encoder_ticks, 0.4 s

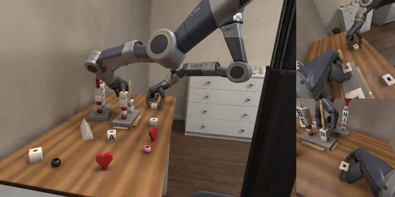R joints 55 -16 -27 97 35 -62 -33, 397 -176 23, 1 42 -91, 100 1 2, 27, tips 15 17 124, 15 76 125, 6 44 74, -10 40 66, -22 39 60. L joints -9 54 -26 24 64 -85 -69, 492 -40 76, -41 -1 -91, -1 100 0, 16, tips 15 -24 125, 15 -66 125, 6 -44 74, -10 -40 66, -22 -39 60. Torso joints 665. Base. Camera 262 718 321, 18 -94 -28, -98 -19 2
2669,1865,1746,3153,2441,1343,1668,27,15,17,124,15,76,125,6,44,74,-10,40,66,-22,39,60,1945,2662,1752,2322,2781,1078,1263,16,15,-24,125,15,-66,125,6,-44,74,-10,-40,66,-22,-39,60,665,0,0,2048

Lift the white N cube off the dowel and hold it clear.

2669,1865,1746,3153,2441,1343,1668,28,15,17,124,16,76,125,6,44,74,-10,40,66,-21,39,59,1946,2661,1752,2325,2780,1077,1265,1,16,-38,121,17,-51,121,6,-44,71,-10,-40,63,-21,-39,58,665,0,0,2048
